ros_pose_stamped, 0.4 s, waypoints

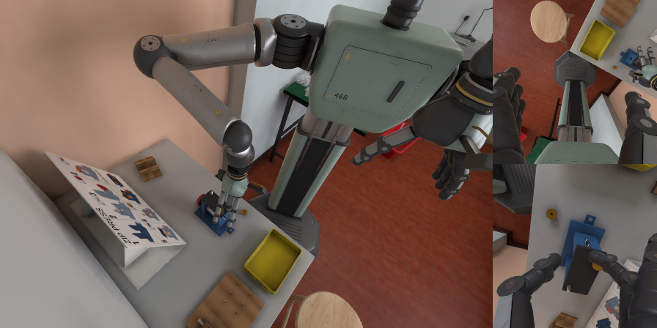R 339 -269 891, 0 1 -100, 100 -6 0, 33, tips 0 -26 145, 23 93 137, 0 25 147, -23 97 134. L 408 39 1276, 0 0 -100, 0 -100 0, 126, tips 0 76 145, 23 -74 147, 0 -74 147, -23 -74 147. Base. Camera 746 -195 1560, -65 -9 -75, -28 95 13
right_pose: {position: {x: 0.3395, y: -0.2690, z: 0.8910}, orientation: {x: -0.728, y: -0.686, z: -0.002, w: 0.004}}
right_gripper: {position: 0.0335}
right_thumb: {thumb_x: 0.0000, thumb_y: -0.0264, thumb_z: 0.1446}
right_index: {index_x: 0.0230, index_y: 0.0934, index_z: 0.1369}
right_middle: {middle_x: 0.0000, middle_y: 0.0247, middle_z: 0.1466}
right_ring: {ring_x: -0.0230, ring_y: 0.0965, ring_z: 0.1344}
left_pose: {position: {x: 0.4081, y: 0.0388, z: 1.2758}, orientation: {x: -1.000, y: 0.000, z: 0.001, w: 0.001}}
left_gripper: {position: 0.1261}
left_thumb: {thumb_x: 0.0000, thumb_y: 0.0757, thumb_z: 0.1449}
left_index: {index_x: 0.0230, index_y: -0.0741, index_z: 0.1465}
left_middle: {middle_x: 0.0000, middle_y: -0.0741, middle_z: 0.1465}
left_ring: {ring_x: -0.0230, ring_y: -0.0741, ring_z: 0.1465}
base: {forward: 0.0000, left: 0.0000, turn_left: 0.000}

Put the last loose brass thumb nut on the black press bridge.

right_pose: {position: {x: 0.2952, y: -0.2316, z: 0.8253}, orientation: {x: -0.547, y: -0.837, z: 0.001, w: 0.000}}
right_thumb: {thumb_x: 0.0000, thumb_y: -0.0265, thumb_z: 0.1445}
right_index: {index_x: 0.0230, index_y: 0.1023, index_z: 0.1287}
right_middle: {middle_x: 0.0000, middle_y: 0.0254, middle_z: 0.1465}
right_ring: {ring_x: -0.0230, ring_y: 0.1035, ring_z: 0.1284}
left_pose: {position: {x: 0.4090, y: 0.0394, z: 1.2755}, orientation: {x: -1.000, y: 0.000, z: 0.002, w: 0.001}}
